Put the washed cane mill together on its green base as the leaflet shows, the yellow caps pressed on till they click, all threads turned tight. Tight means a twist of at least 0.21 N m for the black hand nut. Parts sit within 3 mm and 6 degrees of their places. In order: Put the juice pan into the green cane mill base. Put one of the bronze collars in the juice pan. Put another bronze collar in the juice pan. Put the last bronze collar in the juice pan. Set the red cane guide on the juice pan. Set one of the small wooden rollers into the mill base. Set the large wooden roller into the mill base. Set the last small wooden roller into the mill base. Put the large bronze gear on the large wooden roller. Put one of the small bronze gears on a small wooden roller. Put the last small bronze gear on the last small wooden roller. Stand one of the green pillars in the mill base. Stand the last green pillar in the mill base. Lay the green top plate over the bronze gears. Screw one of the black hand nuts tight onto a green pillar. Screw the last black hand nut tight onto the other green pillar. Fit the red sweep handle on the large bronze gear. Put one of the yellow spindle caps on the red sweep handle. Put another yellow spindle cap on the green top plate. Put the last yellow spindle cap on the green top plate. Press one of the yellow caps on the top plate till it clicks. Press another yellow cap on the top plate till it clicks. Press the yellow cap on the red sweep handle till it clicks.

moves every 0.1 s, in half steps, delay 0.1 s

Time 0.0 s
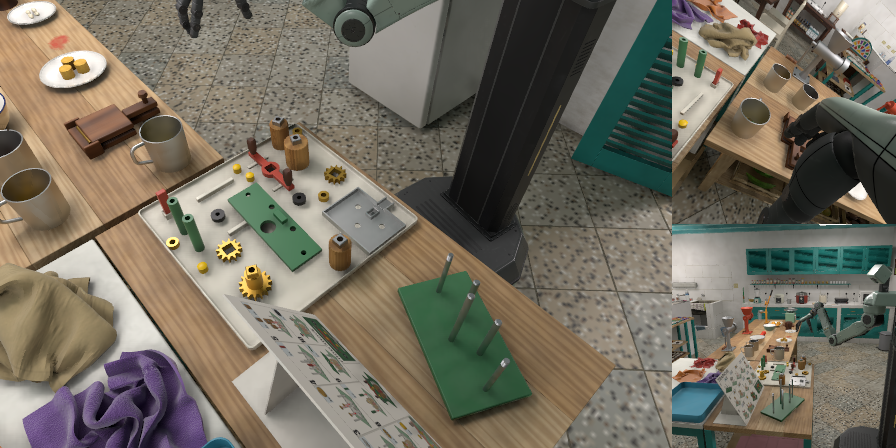C552 R433639510500600500417500445115t519487648i527625649m505626650r484626645e512646523

hold
B504500505
B513500518
B524501532
R496504491 B530501541
R495504489 B530501539
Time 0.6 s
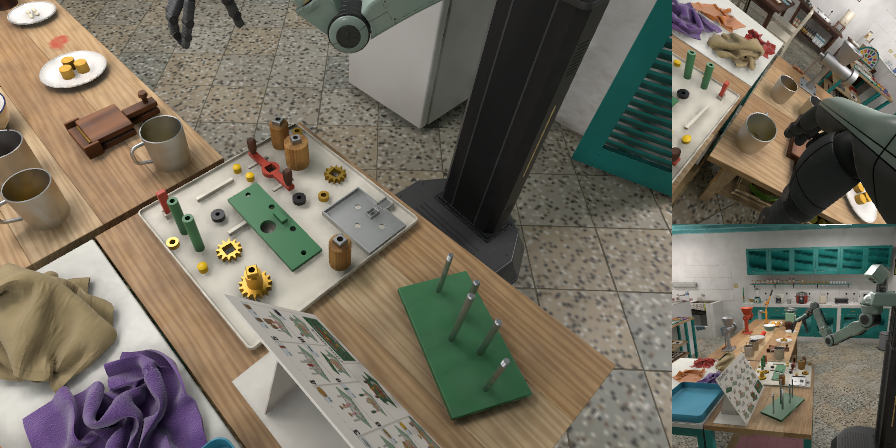C552 R429639495500600499421499439115t519487648i527625649m505626650r484626645e508646515

B522501529
B510500514
R506494512
hold
hold
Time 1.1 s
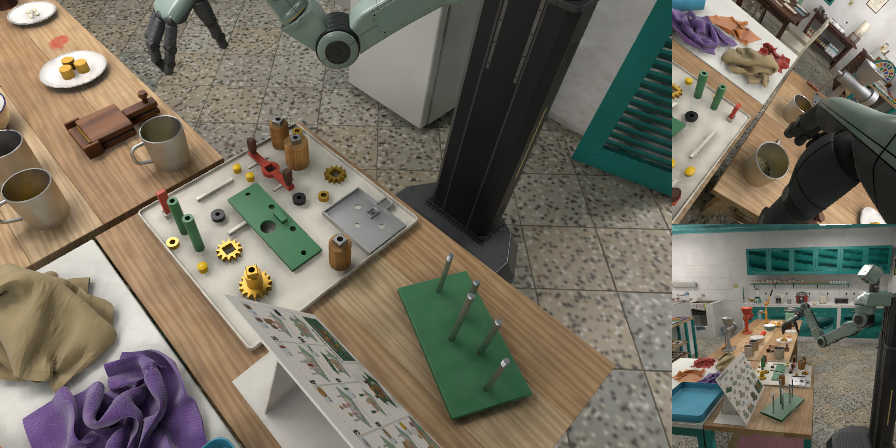C552 R425639477500600500425500434115t519487648i527625649m505626650r484626645e501646500

hold
hold
hold
hold
R519516479
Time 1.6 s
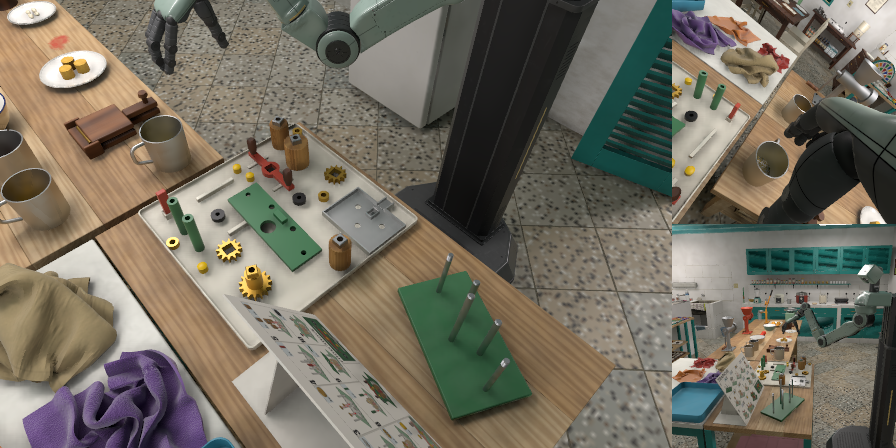C552 R425639477500600500425500434115t519487648i527625649m505626650r484626645e501646501

R539534453
R559552431
R573562420
R583568417
R587566420
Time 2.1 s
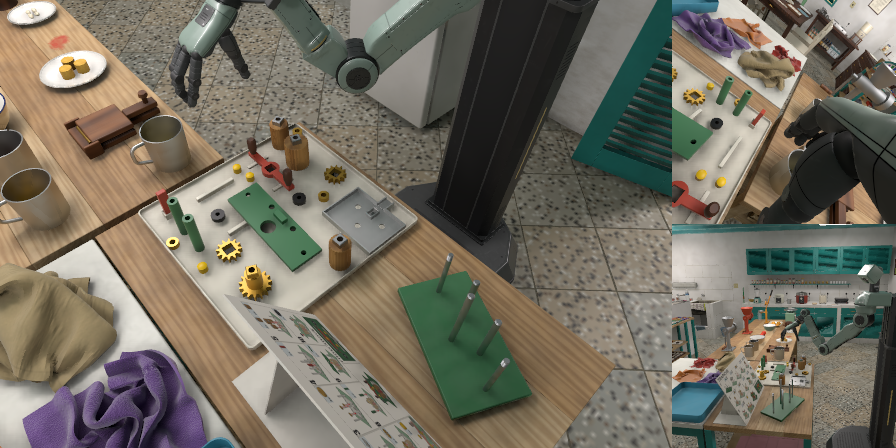C552 R439651461499600500425500434115t519487648i527625649m505626650r484626645e511658493

R589564423
R592564426
R596564428
R600564431
R602562436
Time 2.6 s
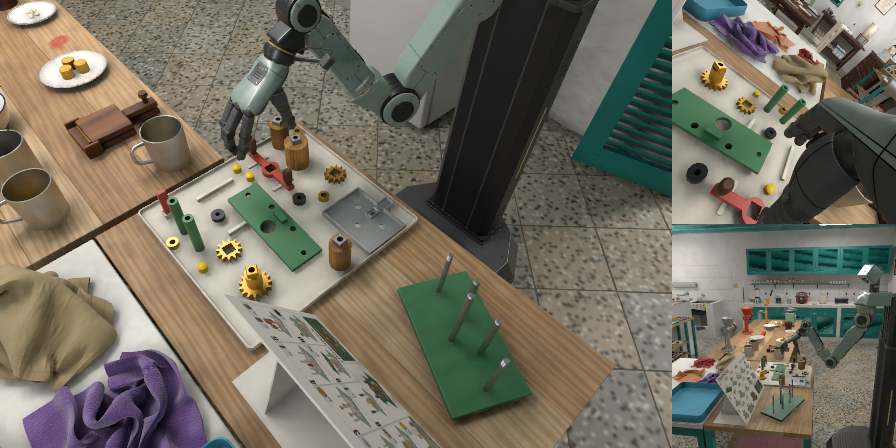C552 R465669441499600500425500434115t519487648i527625649m505626650r484626645e535675484

R604560440
R606558444
R608558447
R605556451
R598550454
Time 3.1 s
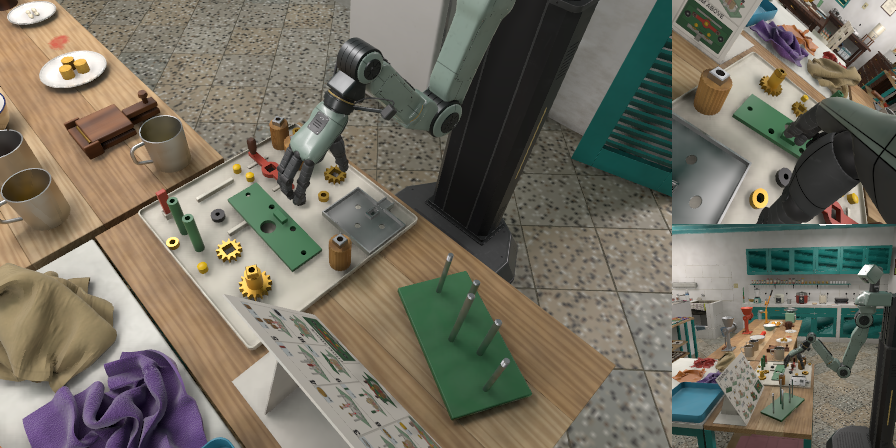C552 R494686425499600500425500434115t519487648i527625649m505626650r484626645e562685485

R575538466
R550526479
R524512490
hold
hold
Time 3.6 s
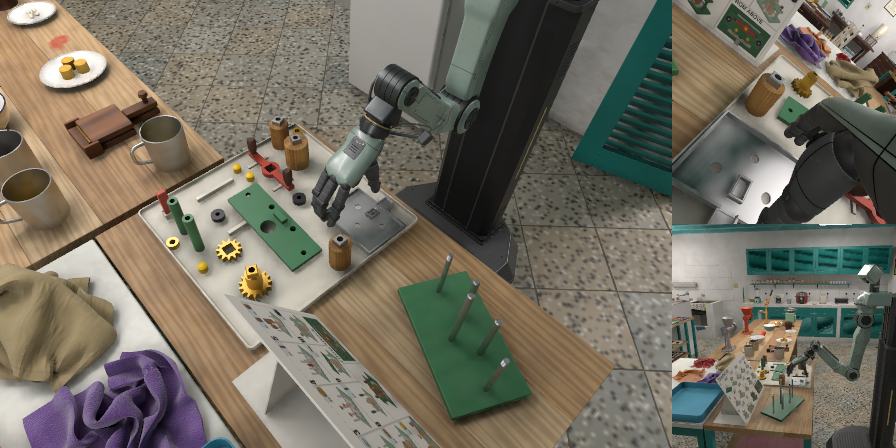C552 R509693418500600500425500434115t519487648i527625649m505626650r484626645e575688491

hold
R501520502500498500500
R502538504
R502534504
R501522502498500501500
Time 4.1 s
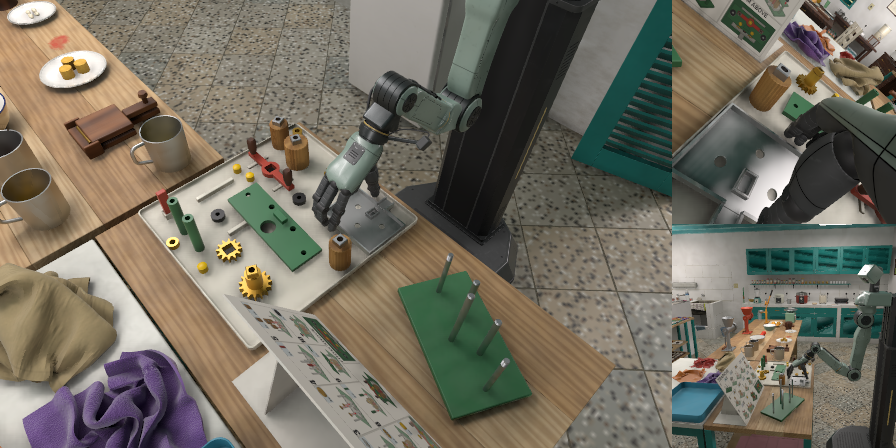C552 R509698419500600500425500433115t519487648i527625649m505626650r484626645e577689493

hold
hold
R500504500
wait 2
R500502500
R500500500t500502501i500498501m500497501r500498500
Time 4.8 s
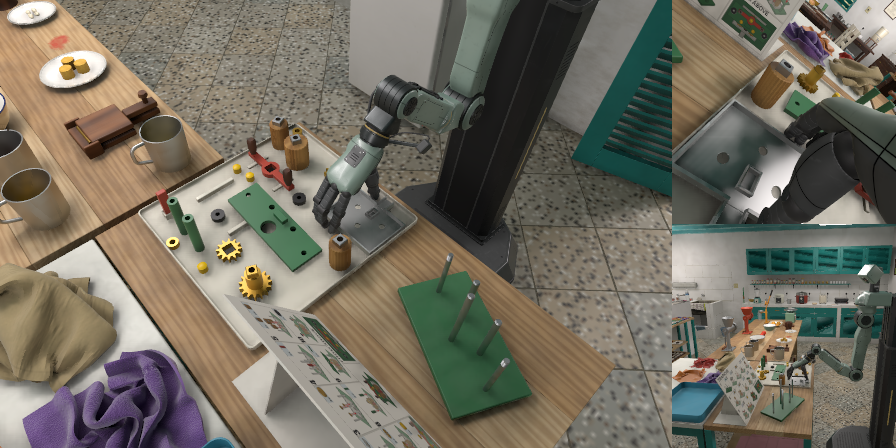C552 R509700419499600499425498433115t519487647i527625649m505626649r484626645e579689495

Rt500505501i500495501m500494500r500495500
hold
Rt500503501i500495500r500495500
Ri500501500m500494501r500495500
Ri500501500m500494501r500495500
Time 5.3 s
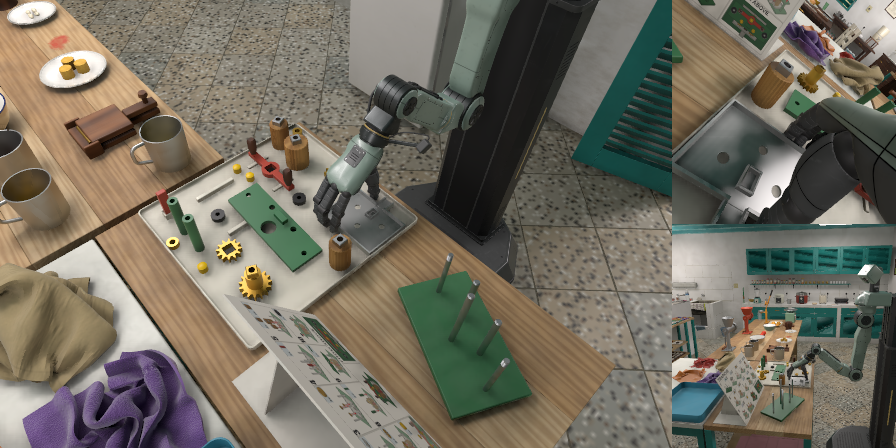C552 R509700419499600499425499433112t520490648i527620650m505622649r484620645e579689495

Rm500494500r500499500
Rt500501500m500495500r500501500
Rt500505501i500497500m500499500r500499500
Rt500516504i500491502m500496501r500497501
Rt500527505i500486503m500493501r500496501
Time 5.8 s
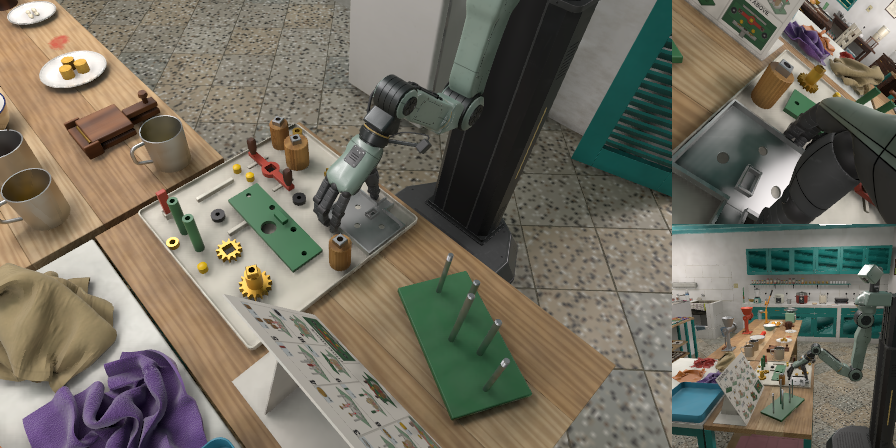C552 R509700419499600499425499433111t520490648i527620650m505619649r484619645e579689495

Rt500531504i500485503m500491501r500495501
Rt500530504m500490501r500496501
Ri499484503
hold
hold
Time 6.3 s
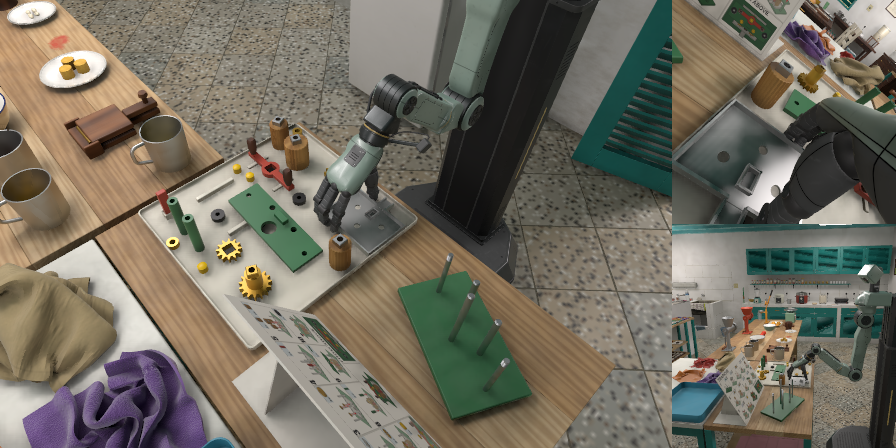C552 R509699419499600499425499433108t520492649i527620650m505619650r483619646e579689495

R500490500
R500476500
R499470498
R500474500t498528503m501490500
R500484500
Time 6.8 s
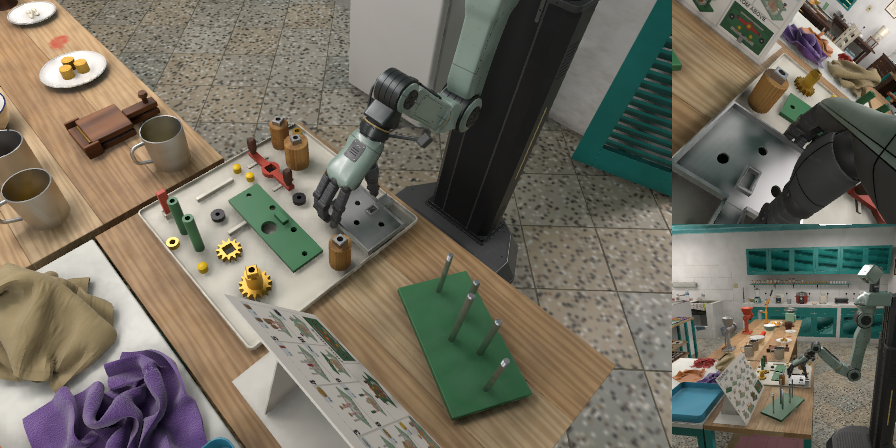C552 R509695419499600500425499433108t520492649i527620651m505619650r483619646e577689493

hold
R500498500
hold
R500496500
R500492500e499494498
R500480500e499482498
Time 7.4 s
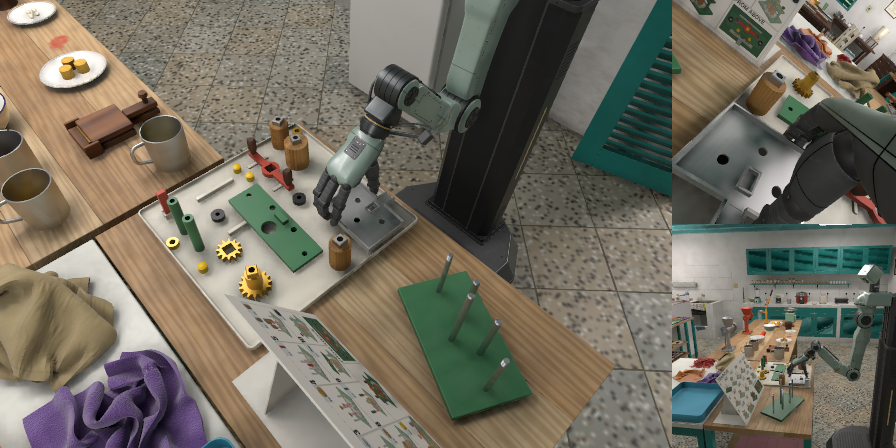C552 R509694419499600500425499433108t520492649i527619651m505619650r483619646e576688492

R500468500e500468500
R500458500e499460498
R501450502e495458496
R501450502e495458494
R500456500e496460497
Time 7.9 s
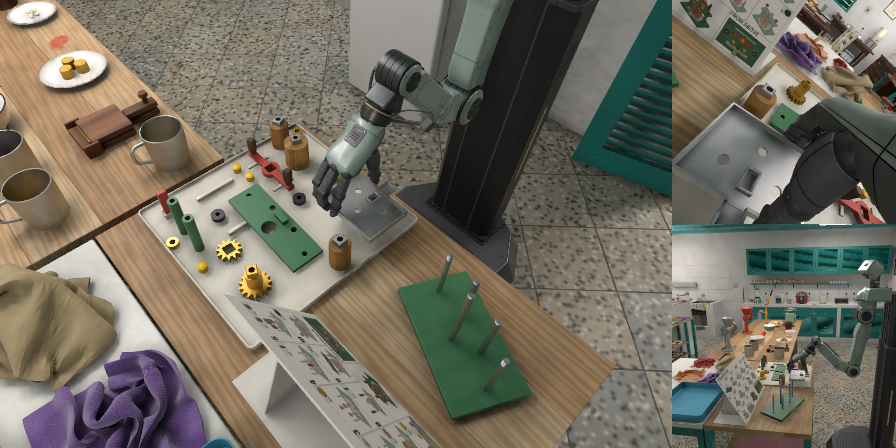C552 R509684419499600500425499433108t520492649i527619651m505619650r483619646e576680491

R500458500e499460498
R500458500e499460498
R500460500e500460500
R500460500e500460500
R500460500e500460500
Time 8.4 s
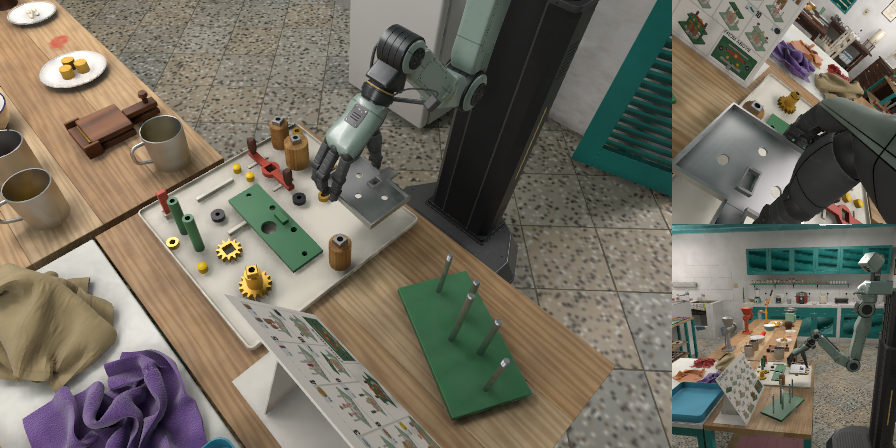C552 R509673419499600500425499433108t520492649i527619651m505619650r483619646e575669491

R500460500e500460500
R500458500e499460498
R500458500e499460498
R500460500e500460500
R500460500e500460500
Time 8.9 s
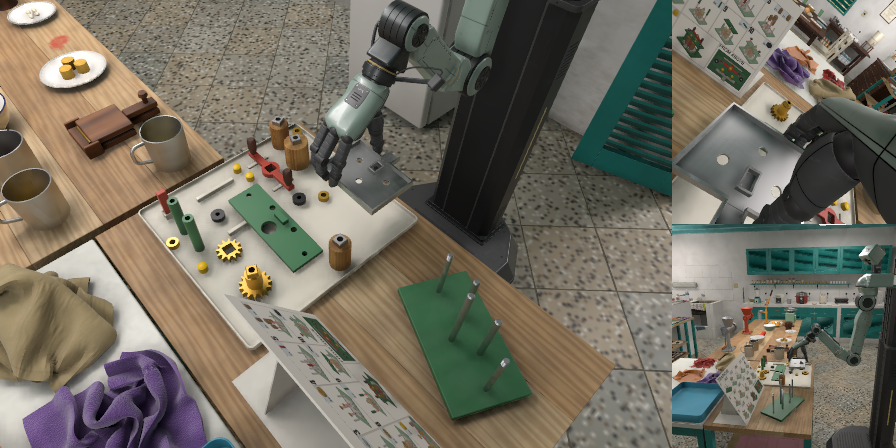C552 R509662419499600500425499433108t520492649i527619651m505619650r483619646e575658491

R503462501e501460502
R503472501e505462506
R500486500e505476506
hold
hold
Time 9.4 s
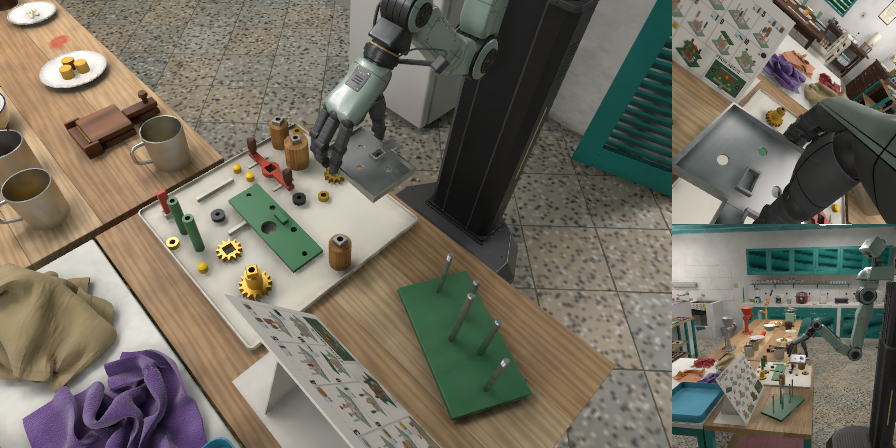C552 R509654419499600500425499433108t520492649i527619651m505619650r483619646e576648492

R500496500
hold
hold
R512496485500502500500
R528494459500508500500
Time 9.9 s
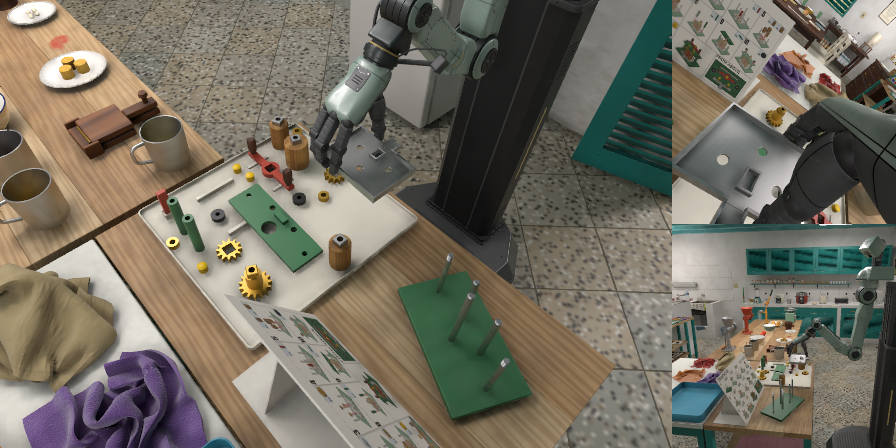C552 R509654419499600500425499433108t520492649i527619651m505619650r483619646e576648492

R543492435499512498500
R555490418499514498500
R560488411500516500500
R564488409500516500500
R563488407497516499500
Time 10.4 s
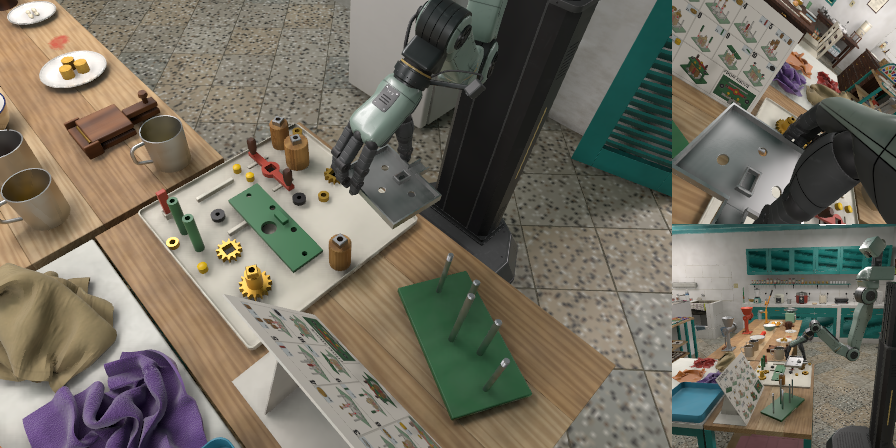C552 R521652401499600500418500443108t519492649i527619651m505619650r483619646e575647483

R563488407497516499500
R564488406499516498500
R564488406499516498500
R563488407499518498500
R563488407497516499500
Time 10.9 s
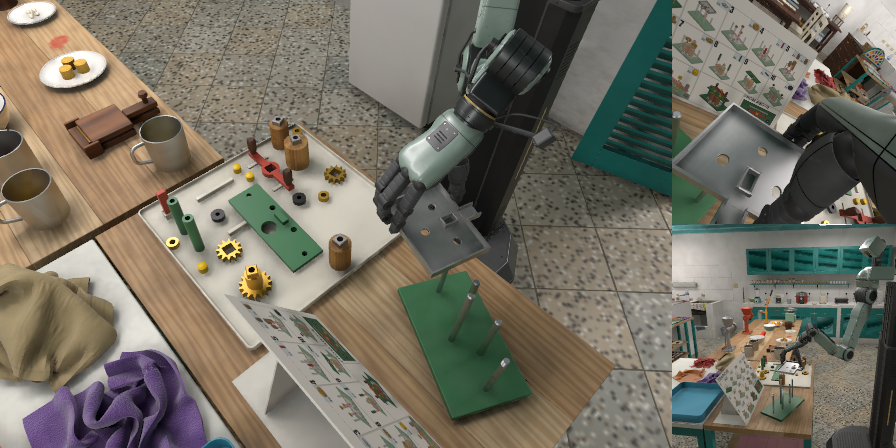C552 R539650375499600500410500457108t519492649i527619651m505619650r483619646e577641462

R561490408497516499500
R560496411500516500500
R545510434500512500500
R523530470
R503534496
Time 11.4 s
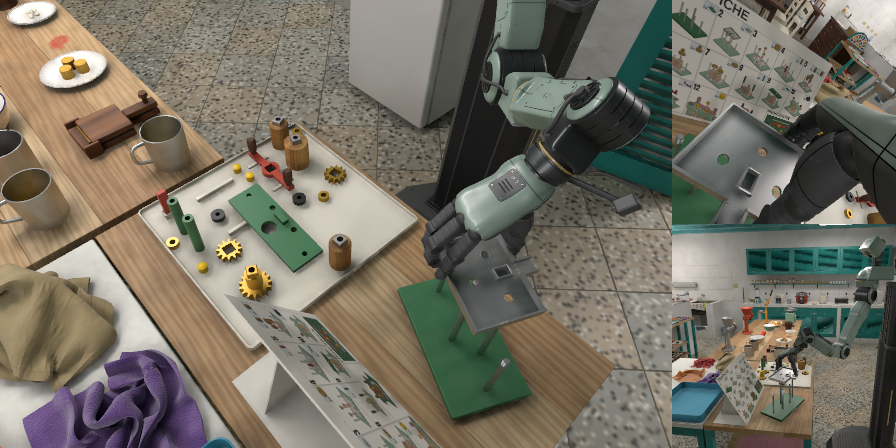C552 R555649351499600501404499471108t519492649i527619651m505619650r484619646e584630441

hold
R497500504
R500498500497500499500
hold
hold
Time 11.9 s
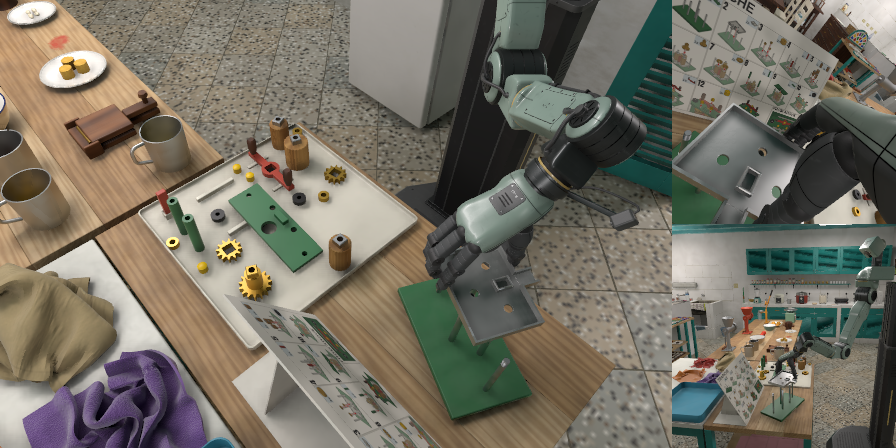C552 R555654351500600500404500471108t519492649i527619651m505619650r484619646e584631443

R499498503496500500500
R497502504491502500500
R497506504490502498500
R496508502493502499500
R498510501496502500500
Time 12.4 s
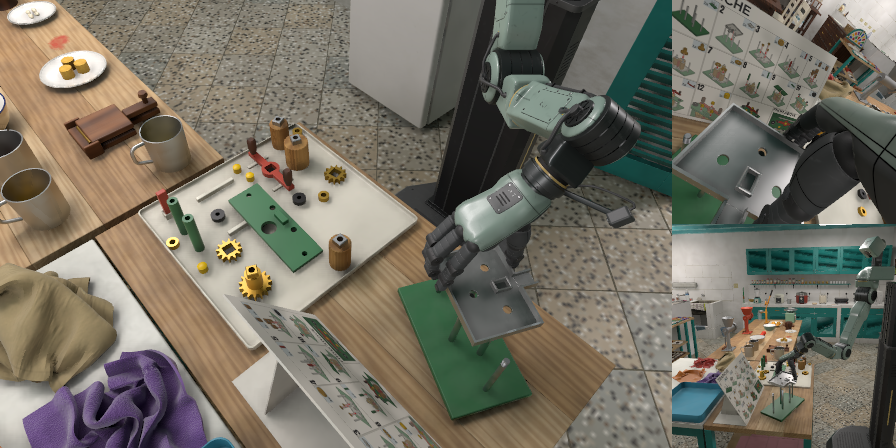C552 R555655351500600495404499472108t519492649i527619651m505619650r484619646e584633445

R500512500
hold
R502504499
hold
hold
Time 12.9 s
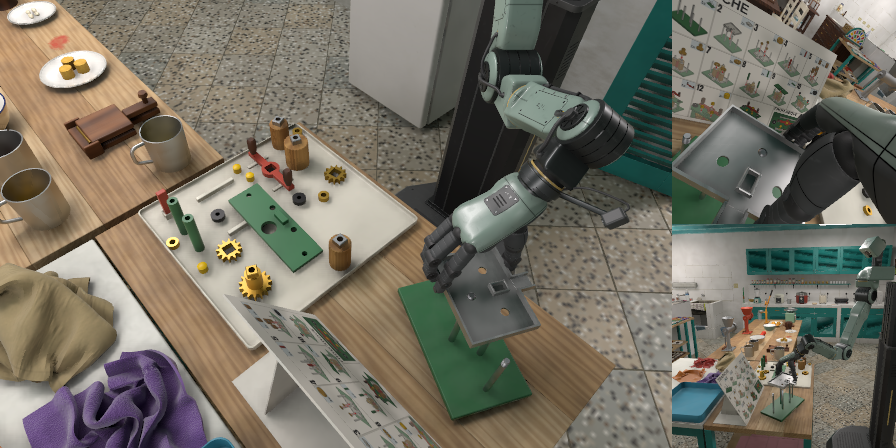C552 R555657351500600493404498473108t519492649i527619651m505619650r483619646e584634446

hold
R500518500
R500540500
R500542500
R500532500
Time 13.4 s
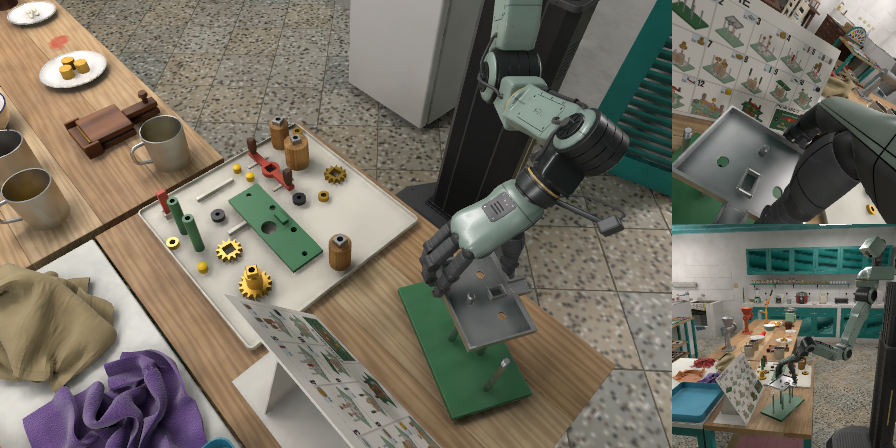C552 R555662351500600493404498473108t518492649i527619651m505619650r483619646e584634448

R500534500t501528503i500485502
R500546500
R500558500
R500566500
R500570500
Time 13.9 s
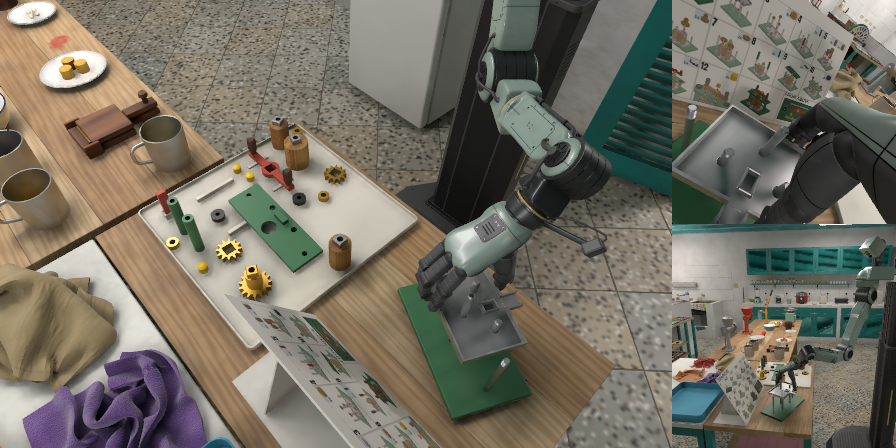C552 R555674351500600494404498473107t518492649i527618651m505619650r483619646e584636451

R500570500t502528504
R500568500
R500560500
R500544500
R500526500
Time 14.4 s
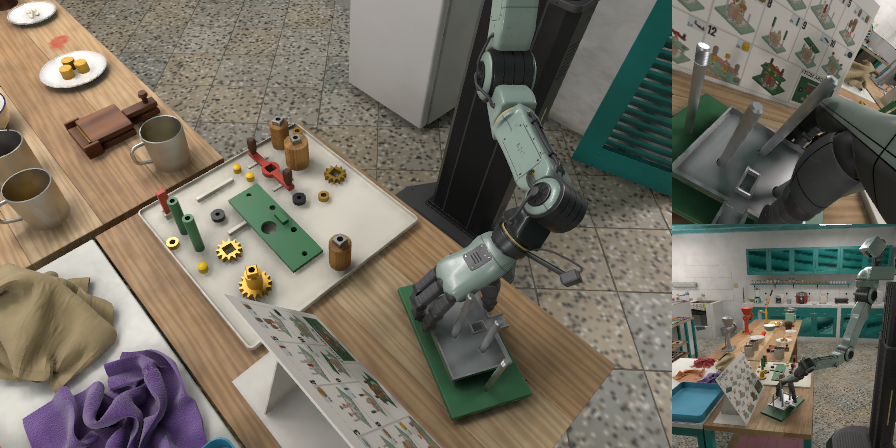C552 R555693351500600494404498473108t519492649i527618651m505619650r484619646e584637453

R500512500
R499506498497500499500
hold
hold
R499500498
hold
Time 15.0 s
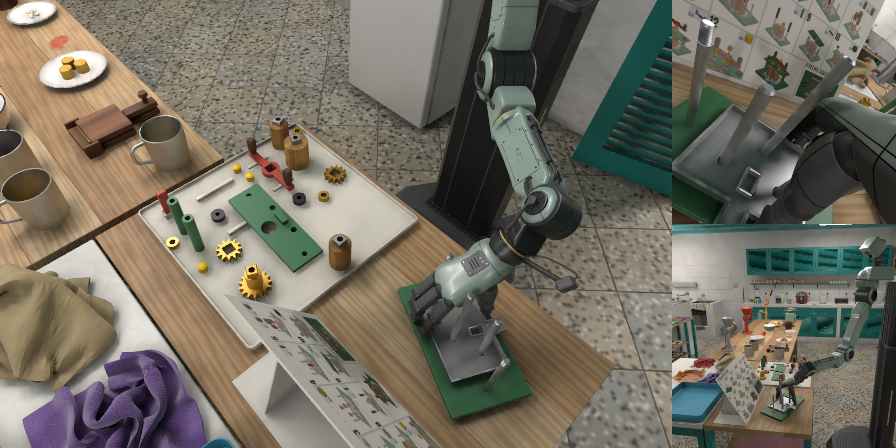C552 R555696350499600493404497473108t518492649i527618651m505618650r483619646e584637453

Rt504528504r500497500
hold
R499502498500500500500t503524504i500488502m500492500
Rt501510502i500495501m500497500r500499500
Rt499500500i500501500m500501500r500500501
Rt500499500r500501500
Ri500501500m500501500r500501500
Rt501500500m500501500r500501500
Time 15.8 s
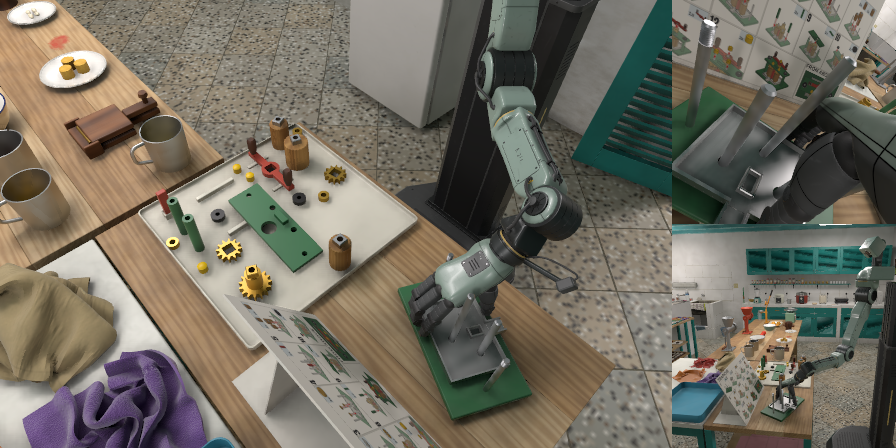C552 R555697350499600493404497473112t517489648i526620650m505620650r483620646e584637452

Rt501499500i500502500m500502500r500503500
Rt501498499i500503499m500503500r500504500
hold
Rt500499500i500501500
hold
hold
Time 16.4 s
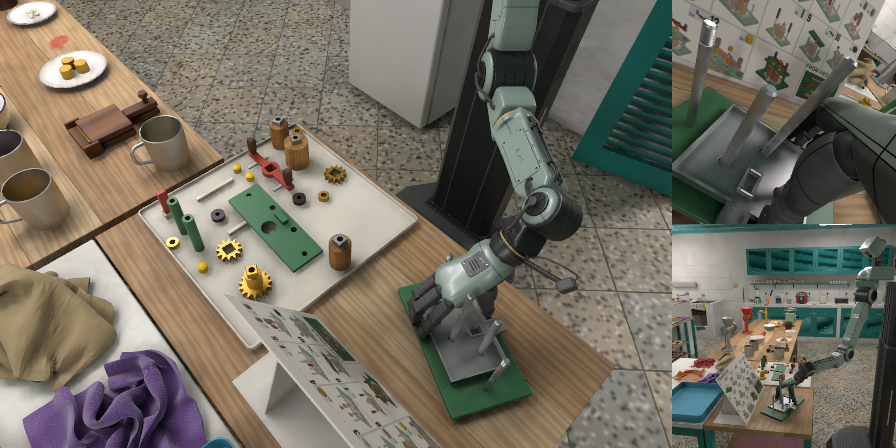C552 R555697350499600493404497473115t519487647i526624649m504623650r483624646e584637452

hold
hold
Rt500501500
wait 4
Rt500501500
hold
hold
hold
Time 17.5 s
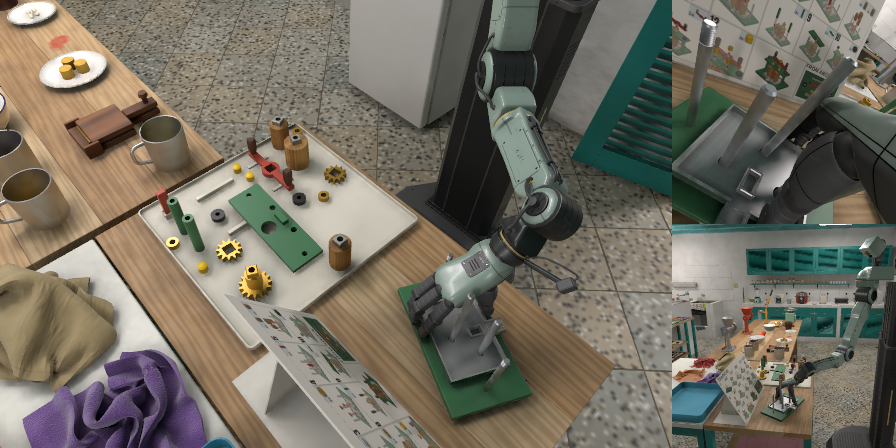C552 R555697350499600493404497473115t518488647i526623650m504623650r483624646e584637452

Rt500500499
Rt500499499
Rt499497498
Rt499496499
hold
Rt500497499
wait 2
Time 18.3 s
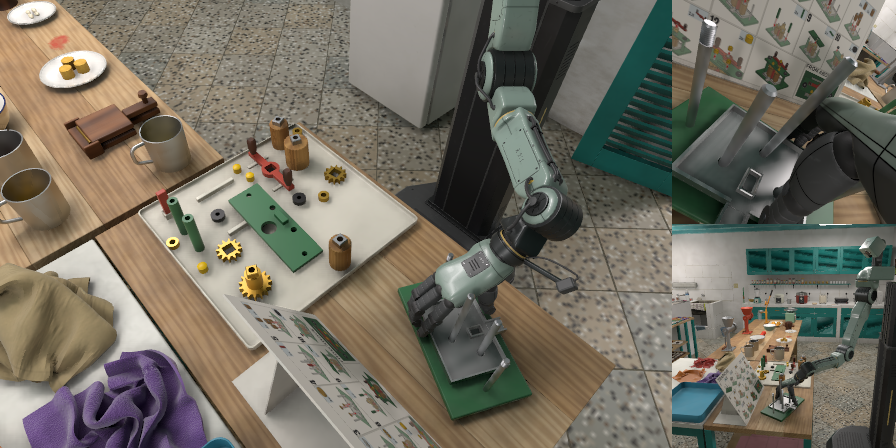C552 R555697350499600493404497473115t517482644i526623650m504623650r483624646e584637452

hold
Rt500501500
hold
Rt500502501
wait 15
R500498500
R498482501
R498460501499498498500
R498440501
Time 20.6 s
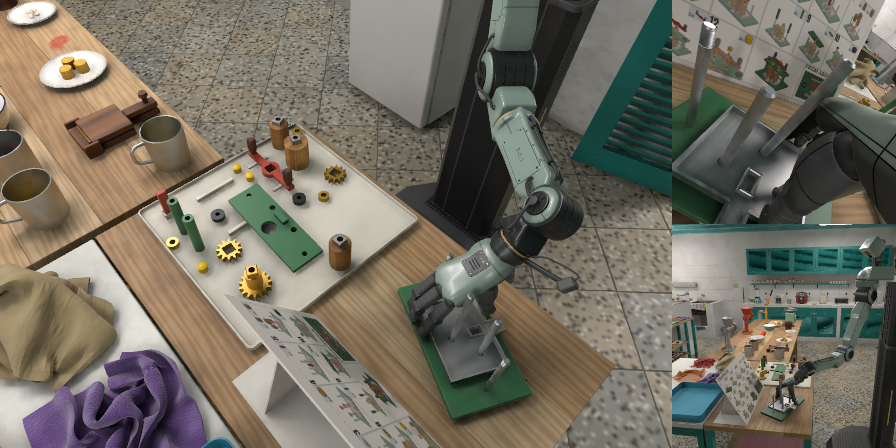C552 R555695350499600493404497473115t518484645i526623650m504623650r483624646e584637453

R499428503
R485432519499490498500t501502502m500502500r500501500
R466446540497478499500t501503502i501501500
R449466562496468497500i501502500m501502500r501502500
R434490581495458496500
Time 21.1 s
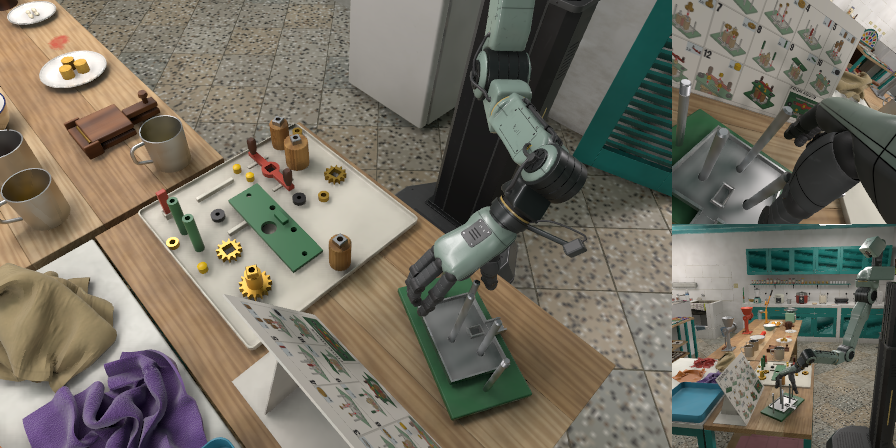C552 R551678354500600492406498465115t518486647i527623650m504624650r483625646e582640458

R437526579496458497500t501500500
R459568552497472499500
R481586523497488499500i500501500
R495572507
R500544500500500500500
